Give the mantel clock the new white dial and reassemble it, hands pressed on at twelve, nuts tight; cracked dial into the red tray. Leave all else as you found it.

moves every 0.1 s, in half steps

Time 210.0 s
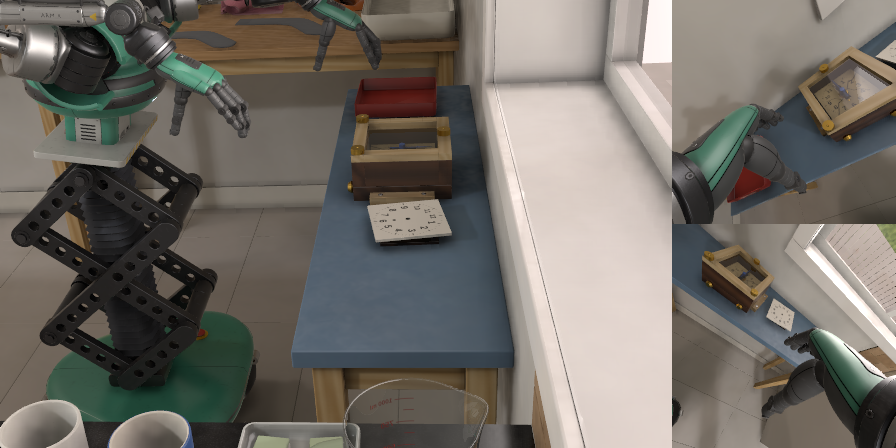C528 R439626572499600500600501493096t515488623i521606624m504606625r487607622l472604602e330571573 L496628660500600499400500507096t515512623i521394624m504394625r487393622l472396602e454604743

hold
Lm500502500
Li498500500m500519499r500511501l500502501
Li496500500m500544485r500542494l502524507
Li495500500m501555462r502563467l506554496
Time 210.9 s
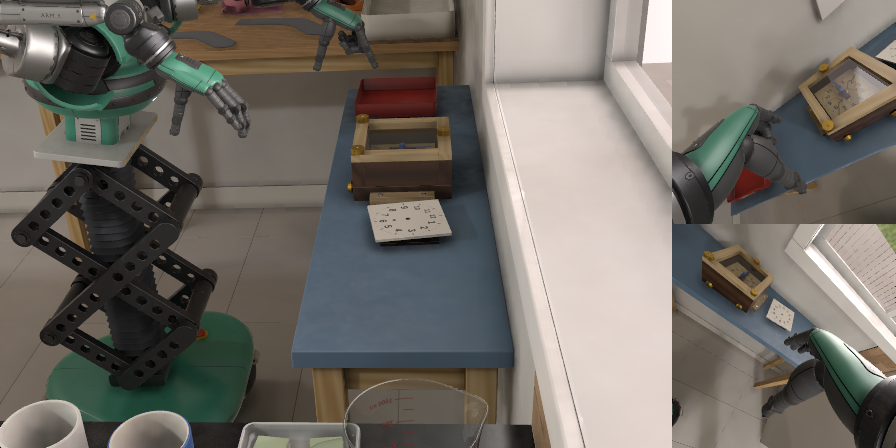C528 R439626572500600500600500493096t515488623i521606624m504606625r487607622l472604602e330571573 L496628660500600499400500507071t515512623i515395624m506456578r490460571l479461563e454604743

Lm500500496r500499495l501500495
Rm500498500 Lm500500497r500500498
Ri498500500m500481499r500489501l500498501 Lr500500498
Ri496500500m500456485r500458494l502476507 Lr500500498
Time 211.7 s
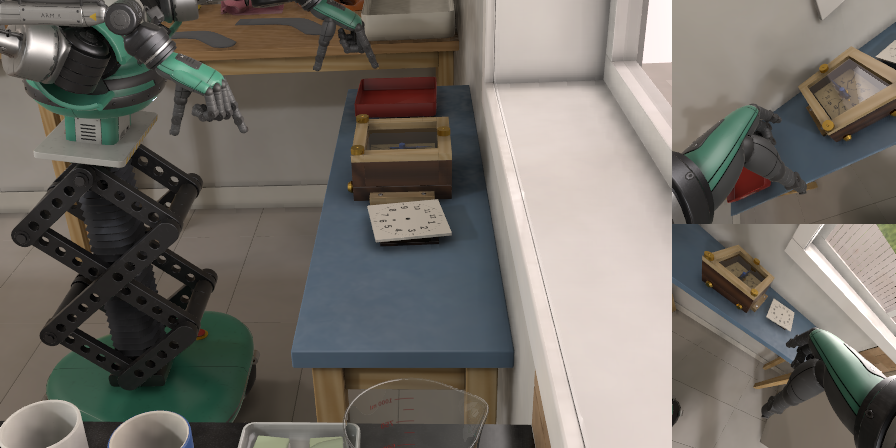C528 R439626572500600500600500493072t515488623i516605624m506544580r490539572l479538570e330571573 L496628660500600499400500507072t515512623i515394624m506457575r490460566l479461560e454604743

Rm500499494l500500486
Ri500499500m500500496r500501495l500501493
Rt500506501i500494501m500500497 L493502511500514500500t500494502i500505502
Rt500511501i500489501 L484508524500536500500t500489502i500511502
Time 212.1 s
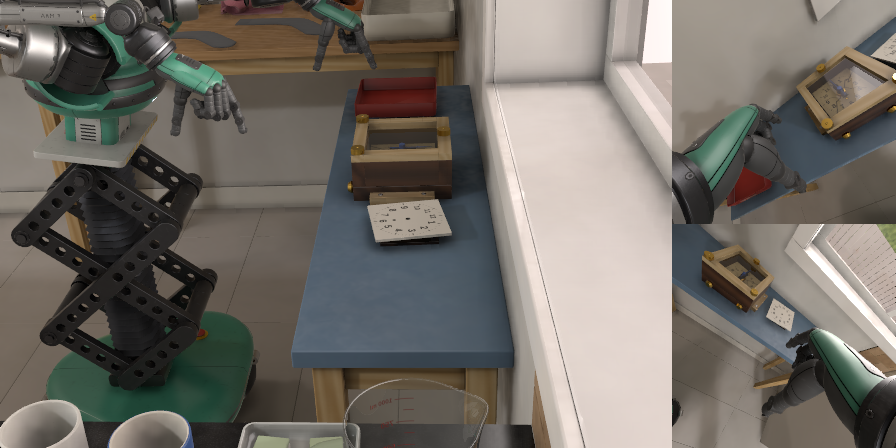C528 R439626572499600500600501493066t515491624i516601625m506544575r490540567l478539560e330571573 L495628661500600499401500514067t515509624i515397625m506457575r490460566l479461560e454604745

Rt500512501i500486498 L477514538500556500500t500489501i500511501
Rt500511499i499486492 L473516543500566500500t500489499i500512497
Rt500511494i500486485 L472514544500570500500t500492495i500510491
Rt500512485i501489485 L470514546498570501500t500491490i500512484
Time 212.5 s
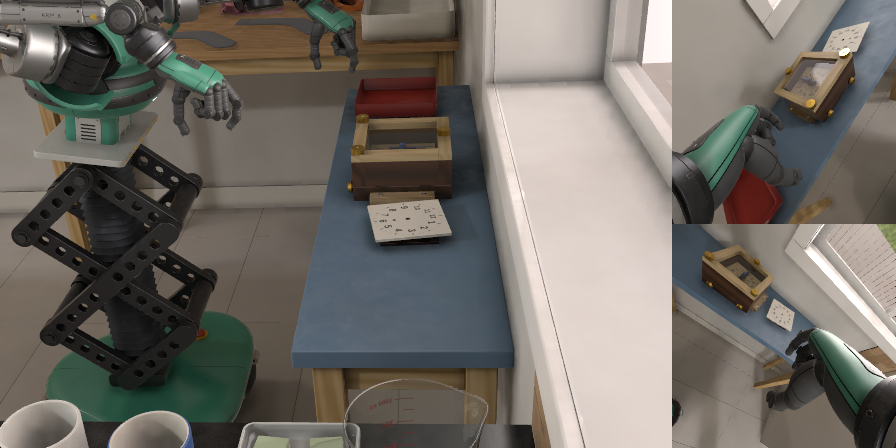C528 R439626572499600500600501493040t515507621i515580613m506544575r490540566l478539559e330571572 L490632670501600500419501558044t516495622i516415620m506457575r490460566l479461560e448610761

Rt500511484i501490491 L470516546498570501500t501488483i501511485e461520569
Rt501509488i501497497 L470516546501570502500t501490486i501510491
Rt500505495i500497500 L472516544501570502500t500491491i500504497
Rt500503498 L472516544498572501500t499496498i500503500
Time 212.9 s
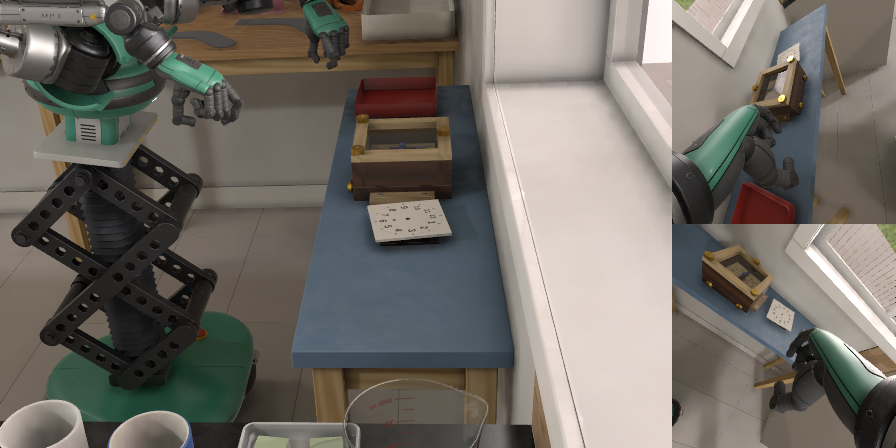C528 R439626572500600500600500493026t516518607i516574608m506544575r490540566l478539559e330571572 L484635680501600500457500590026t516482607i516426608m506457575r490460566l479461560e441615773

Ri500499499 L472516544498572501500t500497500i500501500
Rt501505499i501495498m500500498r500500499l501500499 L472516544501570502500t500496499i501505499m500500499r500499499l500499499
Rt501502500i500499500m500500499r501500500l501500500 L474514540501562502500t500498500i500501500
Rt500502500i500497500r500500499 L479512534501552502500t500497499i500504499
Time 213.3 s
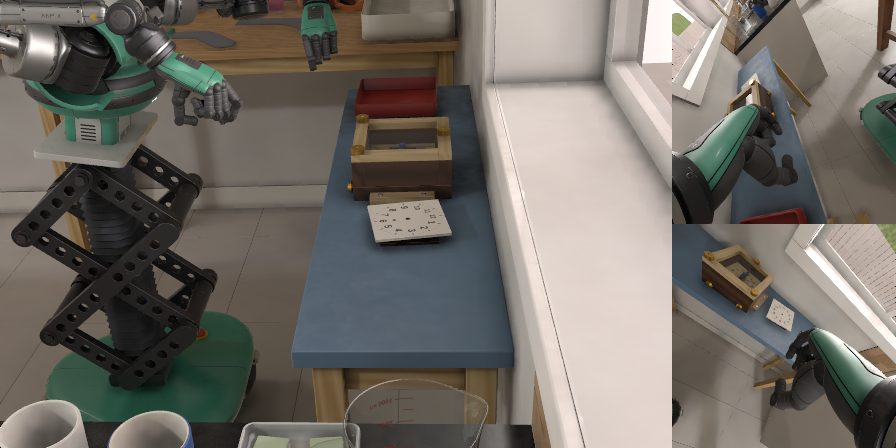C528 R439626572500600500600500493021t517521606i517571607m506544573r490540566l479539559e330571572 L478638688501600499503500600021t516479606i517429607m506456574r490459566l479460559e437619777

Rt500499501i500502501m500500501r500500501l500500501 L487506522501534502500t500501500i499498500l500500501
Rt500499500 L495502509501516502500i500498500m500500501r500500501
L498500501
hold
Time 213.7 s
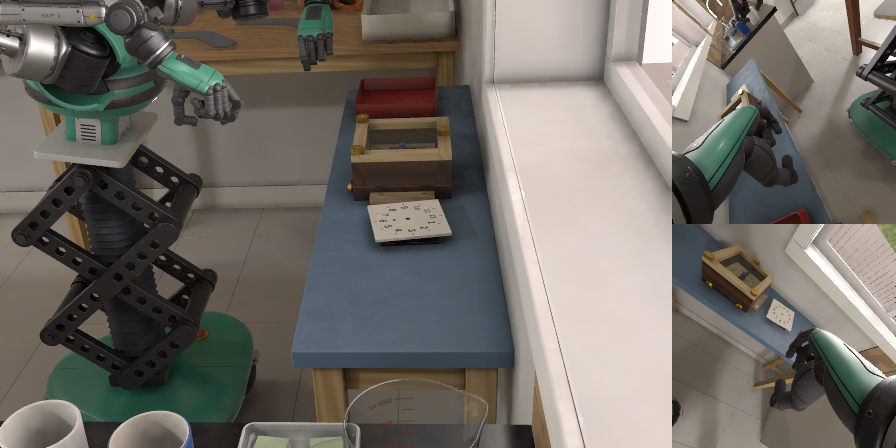C528 R439626572499600500600501493022t517521606i517572608m506544574r490540567l479539560e330571572 L477639690501600500514500599022t516479606i517427607m506457575r490459566l478461560e437619777

Rr500500499
hold
R503500503503500500500
R505504506507502499500e504514486
R508508509510502499500e506526476
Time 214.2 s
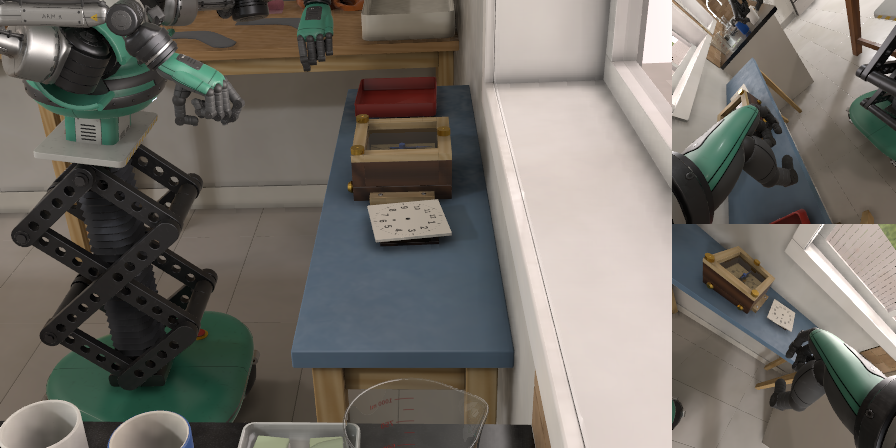C528 R439626573500600502600501493023t517521606i517573608m506544574r490540566l479539560e331572571 L477639690500600500514500599023t516480606i517427607m506457575r490459566l478461560e437619777

R512512514513502500500e510534468
R515516521518502500500e518542462
R522518529521502500500e527550457
R527520535524502504500e535556452
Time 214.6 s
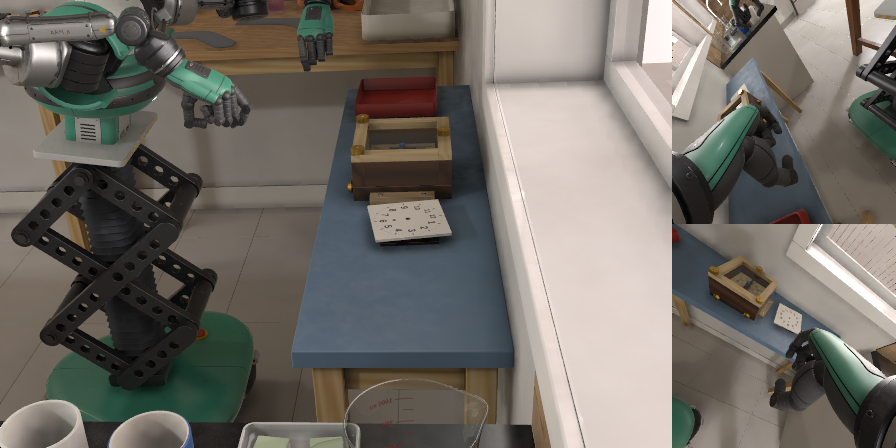C528 R442629578500599515600502491023t517521606i517573608m506544574r490540566l479539560e334581564 L477639690500600500514500599023t516480606i517427607m506457575r490459566l478461560e437619777

R533520543522502505500e549560449
R535518551522502508500e557562450
R537518560522500508500e568560454
R541516568518498509500e581558456
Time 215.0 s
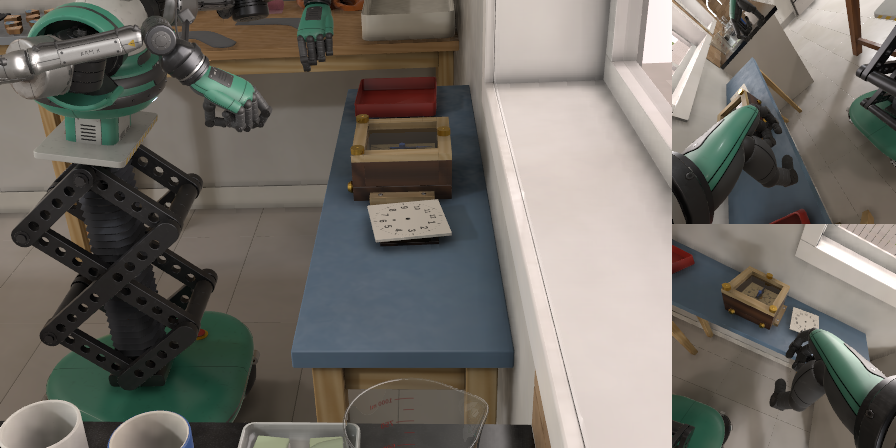C528 R450633589495595531599508491023t517521606i517573608m506544574r490540566l479539560e346594553 L477639690500600500514500599023t516480606i517427607m506457575r490459566l478461560e437619777

R544512575513498510500e596552462
R542510582510498512500e605544470
R542506587506496510500e611534477
R540502589501496510500
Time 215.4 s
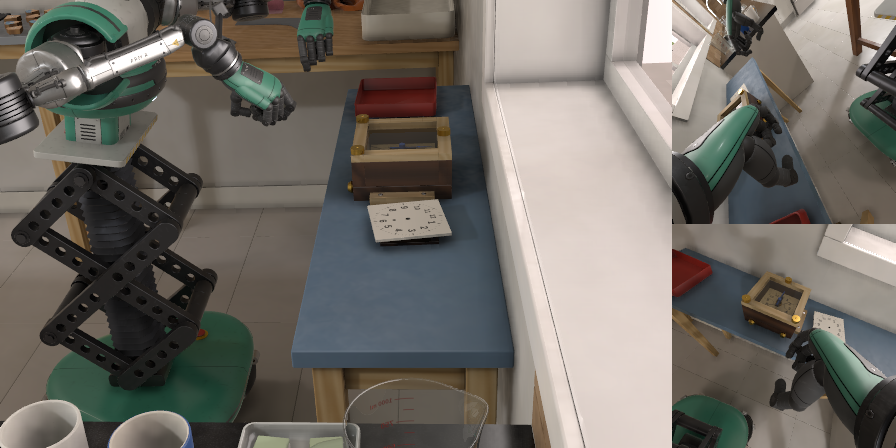C528 R459635606487592538598517494023t517521606i517573608m506544574r490540566l479539560e368603547 L477639690500600500514500599023t516480606i517427607m506457575r490459566l478461560e437619777

R535500588495498509500
R531496586490500506500e616496510
R528494583484502503500e610480520
R524492579482502500500e602464529
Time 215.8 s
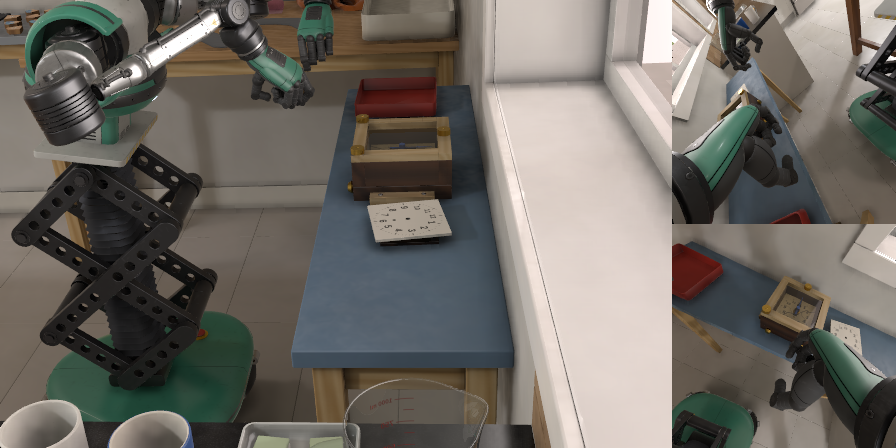C528 R465635624482593531598521493023t517521606i517573608m506544574r490540566l479539560e393603549 L477639690501600500514500599023t516480606i517427607m506457575r490459566l478461560e437619777

R521494571479504497500e592460535
R520490564478506492500e584458542
R516488557478506490500e575456546
R511490548478506490500e563460547
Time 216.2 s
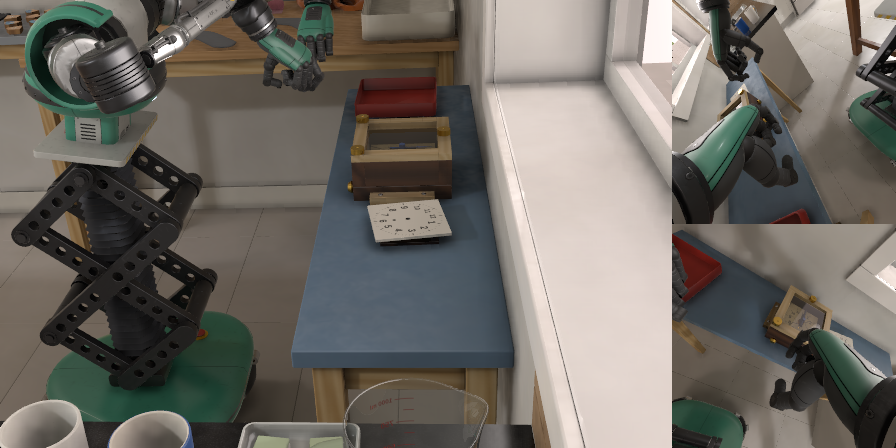C528 R470634637487598516598515487023t517521606i517573608m506544574r490540566l479539560e411594557 L477639690500600500514500599023t516480606i517427607m506457575r490459566l478461560e437619777

R512488539481508487500e550460544
R511490532484508487500e539462540
R508492525485506489500e528464534
R505494519488504492500e520470527
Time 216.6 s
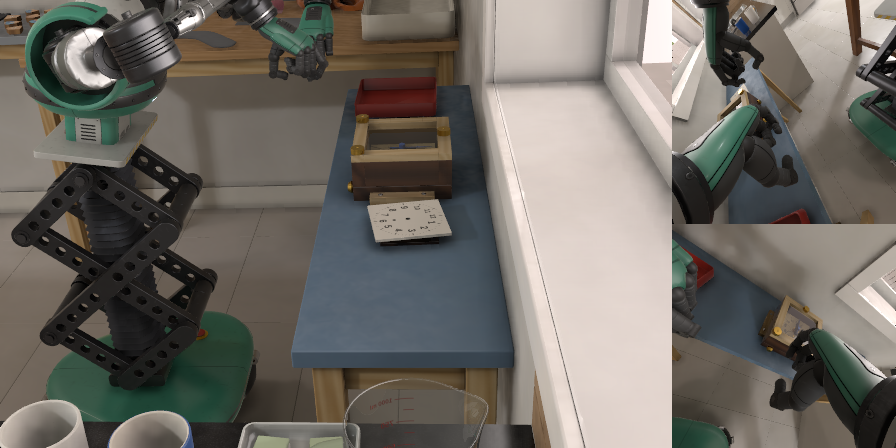C528 R473632644496600504598505480023t517521606i517573608m506544574r490540566l479539560e420586566 L477639690500600500514500599023t516480606i517427607m506457575r490459566l478461560e437619777

R504494515492502494500
R502496509496502495500
L500500500
hold
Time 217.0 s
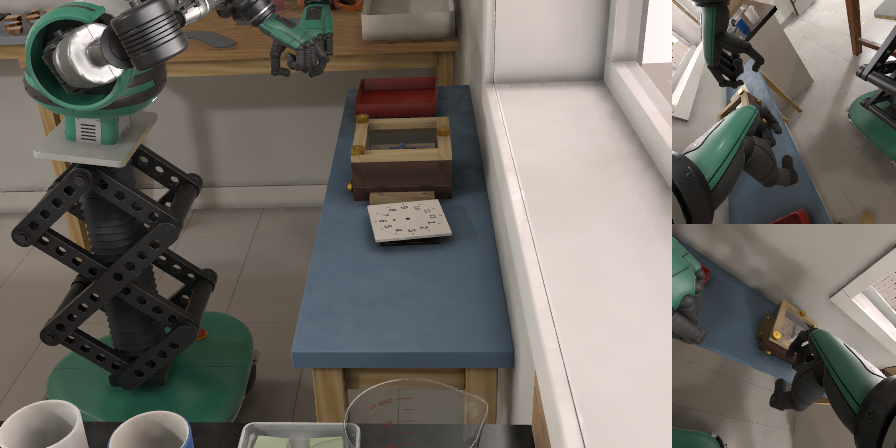C528 R474631646500600500598500478023t517521606i517573608m506544574r490540566l479539560e422583569 L477639690500600500514500599023t516480606i517427607m506457575r490459566l478461560e437619777

hold
B502498500
B507490500
B514477500
B521465500
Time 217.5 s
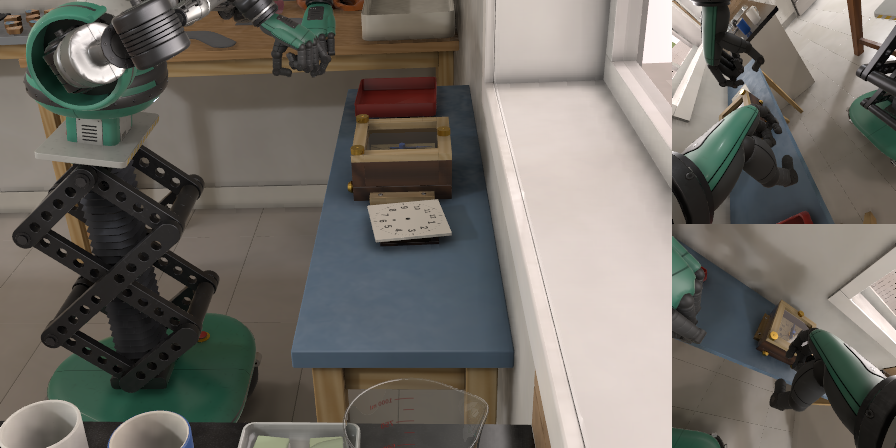C528 R475630643500600499598500479023t517521606i517573608m506544574r490540566l479539560e424583565 L479639688501600499514501599023t516480606i517427607m506457575r490459566l478461560e439619772

B528456500
B532450500
R503500497 B533448500
B532450500
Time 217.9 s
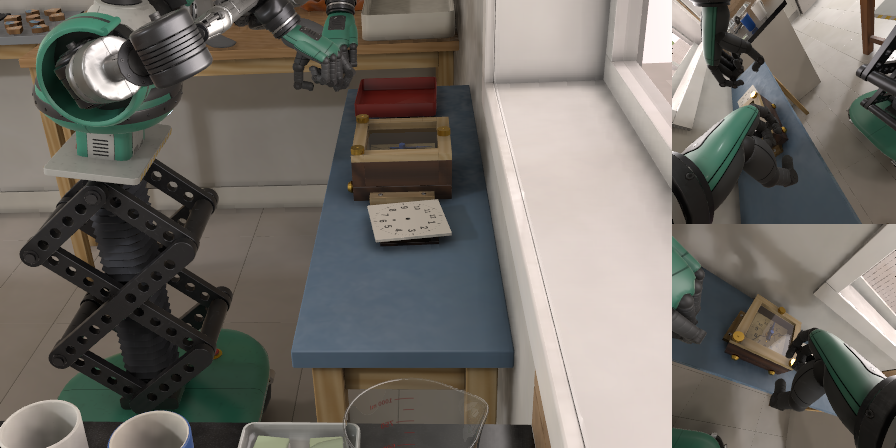C528 R488631620499600500598501479023t517521606i517573608m506544574r490540566l479539560e436583544 L491639665500600500514500599023t516480606i517427607m506457575r490459566l478461560e451619751

B529455500
B524462500
B517473500
B510485500
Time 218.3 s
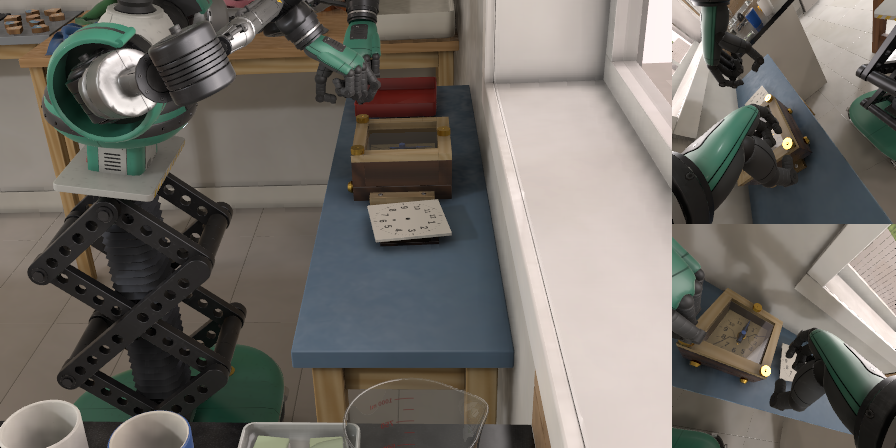C528 R497631602499600501598501479023t517521606i517573608m506544574r490540566l479539560e445583526 L501639647500600501514499599023t516480606i517427607m506457575r490459566l478461560e460619734

L495498509497500500500
L495498509
hold
hold
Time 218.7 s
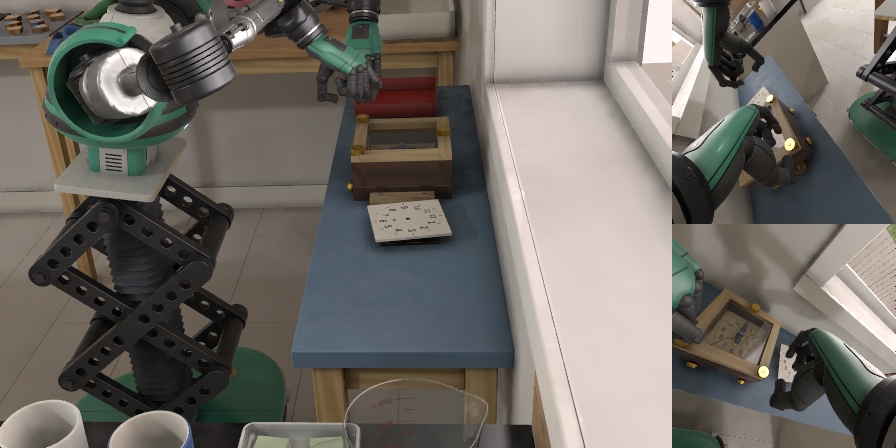C528 R497630603500600500598500479023t517521606i517573608m506544574r490540566l479539560e446583525 L501639648500600499514501599023t516480606i517427607m506457575r490459566l478461560e460619733

hold
hold
hold
hold
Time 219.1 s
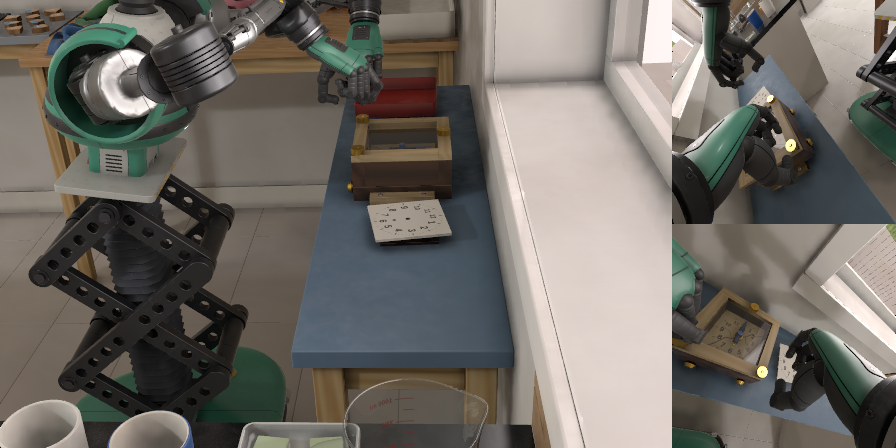C528 R498631602499600500598501479023t517521606i517573608m506544574r490540566l479539560e446583525 L501639646500600500514500599023t516480606i517427607m506457575r490459566l478461560e461620733

R500534503 L504516492
R504568502 L509532482
R504580502 L510536481500502500500
R504564502500502500500 L510528484
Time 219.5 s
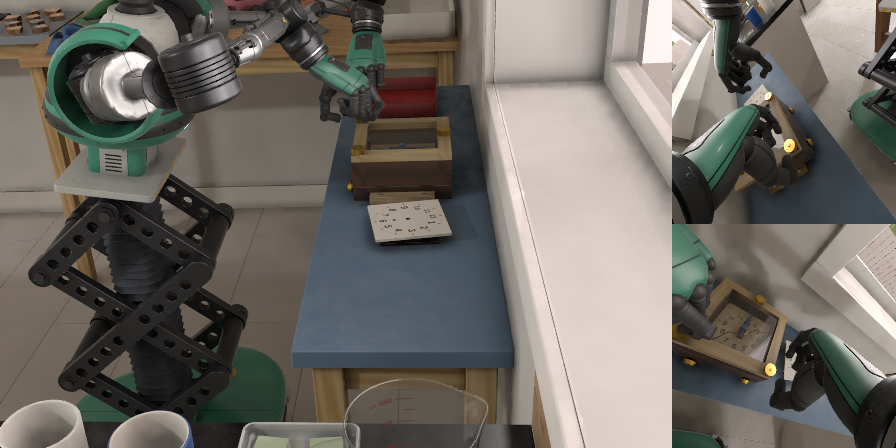C528 R498642602499600500598501479023t517521606i517573608m506544574r490540566l479539560e448588525 L502644644500600499515501599023t516480606i517427607m506457575r490459566l478461560e461622731

R501536502 L504516492
R498512501
R498500501
hold
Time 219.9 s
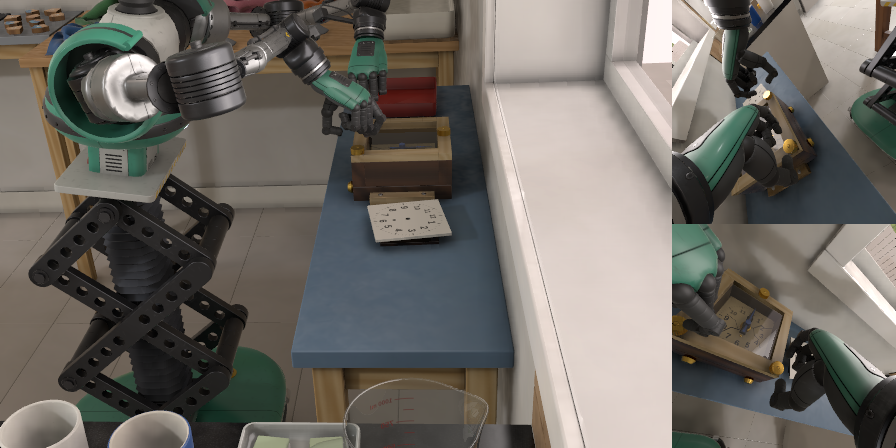C528 R498647603500600500598501478023t517521606i517573608m506544574r490540566l479539560e449590526 L503646643500600499515501599023t516480606i517427607m506457575r490459566l478461560e462623731

R500502500 L502502499
R503516497499498498500e499498498 L503518495
R505532496 L505532493
R505532496 L503532495
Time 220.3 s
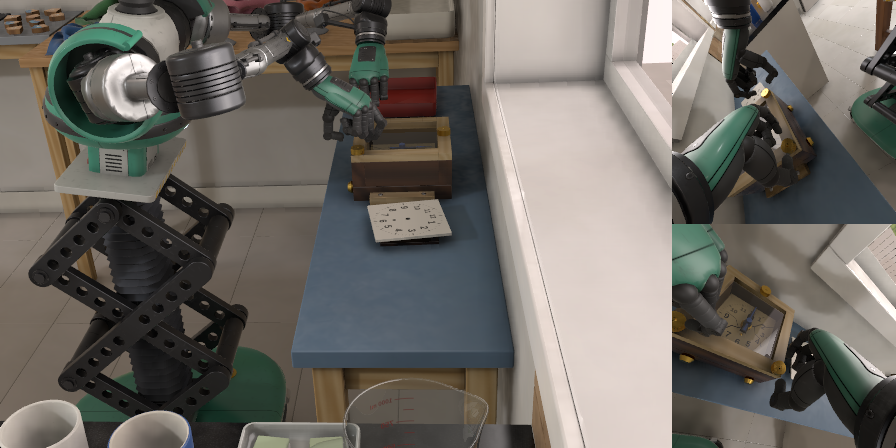C528 R499650602500600500598500479023t517521606i517573608m506544574r490540566l479539560e449590526 L504650642500600499515501599023t516480606i517427607m506457575r490459566l478461560e462624730

R502526499 L502524499
R500520500 L500520500
R498518501 L500518500
R500510500 L499510498
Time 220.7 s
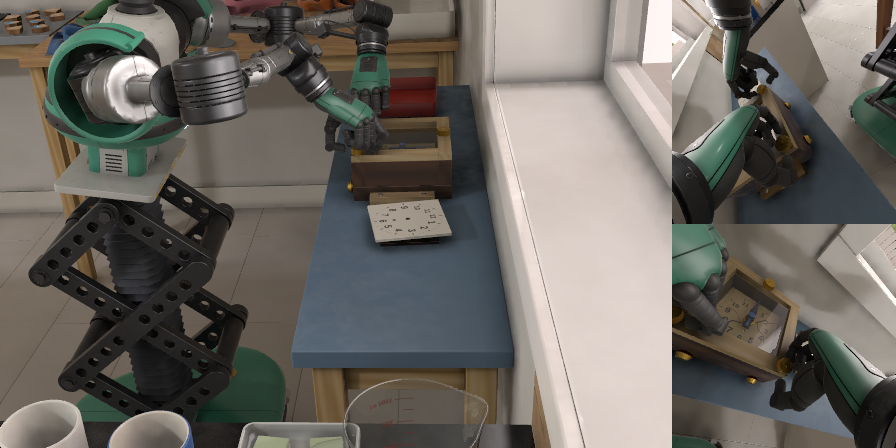C528 R499655602500600500598500479023t517521606i517572607m506544574r490540566l479539560e450593526 L504654642500600499515501599022t516480606i517428606m506457575r490459566l478461560e461626730

L498508501i499499502
R500504500
Ri499501501 Li499498503
Rt500503500i500498501 Lt501497500i500501502
R500498500t500505500i500496501 L500502503t501495500i500503502
R500496500 L501496502
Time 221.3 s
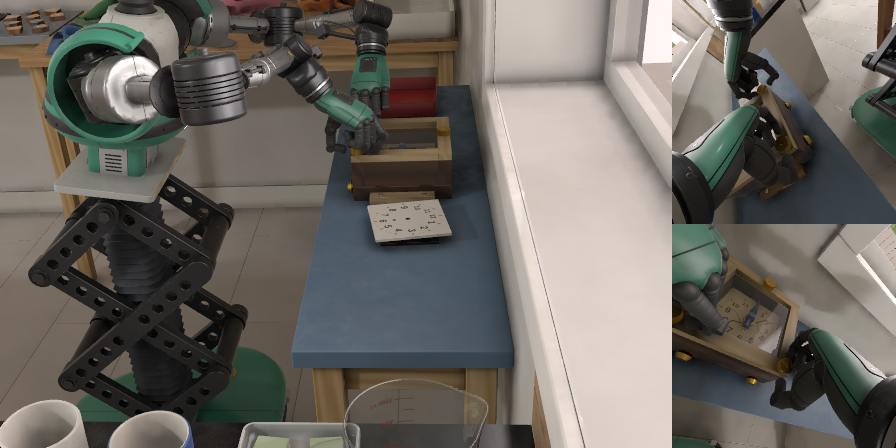C528 R499655602501600500598499479019t517523606i517571607m506544574r490540566l479539560e450593526 L504654642500600498515501599019t517477606i517429606m506457575r490459566l478461560e461626730

R500496500t500503500i500495500 Lt500497500i500504501
R500496500i501495500 Lt500498500i500504501
Rt501502500i500499500 L498498501500498500500t500498500i500505500
R500498500500498500500t501502500i500501500 Lt500498500i500505500
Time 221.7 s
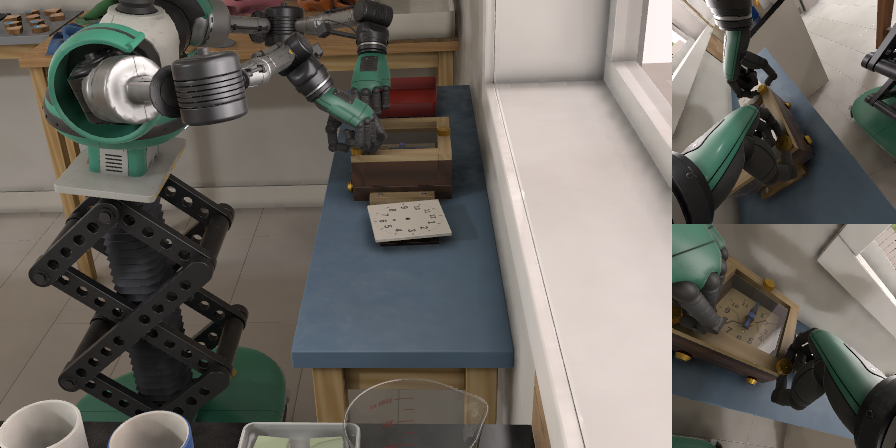C528 R499654602500600500598500479014t517526606i517567608m506544574r490540566l479539560e450592526 L504653642500600499515501599013t517474606i517433608m506457575r490459566l478461560e461626730

Rt501503500 Lt501497500i501505500
Rt500503500 Li500499500
Rt500503500 L500500500t500499499i500503499r500500499
R498500501499492498500t500503500 L500500500500490500500t500492496i501510495m500500497r500500497l500500498
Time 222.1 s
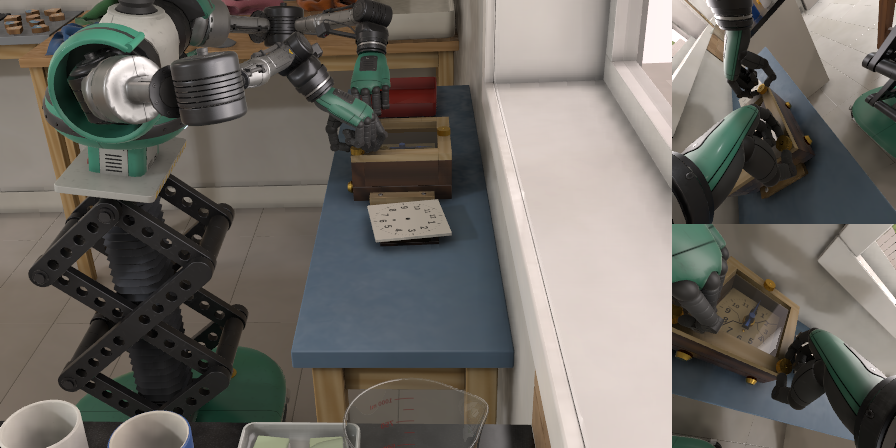C528 R499654602500600500598500480011t518530606i517568608m506544574r490540566l479539560e450592526 L504653642500600499514501599011t517472606i517434608m506457575r490459566l478461560e461626730

R500500500500452500500 L498500501502452499500t501486494i503516492l501500497
R502500499500412500500t500500499i501496499e441514445 L498500504502412499500t502483493i504517491m500500497r500500497
R502498499502398499500t501507496i502489495m500500497r500500498l500500498 L498498504500398500500t502482493i503518491m500500497r500500497l501499497
R503496500502400499500t501514493i503484492r500500497e452504465 L495500504498402501500t503483492m500500497r500500497
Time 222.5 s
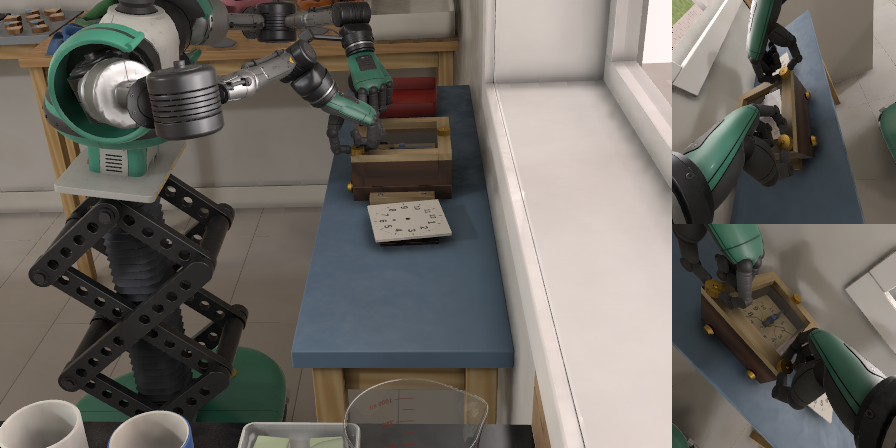C528 R500655602500600499595501530009t518531606i518566607m506544574r490540565l479539559e441595517 L505653642500600500464500593007t514470606i529438607m506457571r490460563l479460557e456624737

R501496502502406499500t501515493i503484492m500500497r500500497l501500497 L493500501500408500500t506483492m500500497r500500497l500500498
R501496502503412497500t501517492i503484492m500500497r500500497 L493500501500412500500t509483492m500500497r500500497l500500498
R501496502502412499500i503483491m500500497r500500497l501501497 L494500500500412500500i492516490m500500497l500500498e520500480
R501498504500410497500t502517491m500500497r500500497 L494500500500410500500t510484491i491516488m500500497r500499497l500499498
